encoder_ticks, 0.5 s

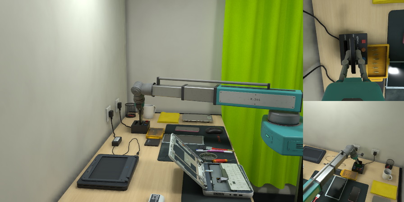R joints 16 156 159 -27 -83 76, 816 -307 124, 0 -47 -88, -100 0 0, 9. Torso joints 546. Camera 519 1437 602, 13 -97 -22, -99 -13 0
2226,156,159,1738,1108,2911,9,546

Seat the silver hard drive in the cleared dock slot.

2226,156,160,1737,1108,2911,0,534
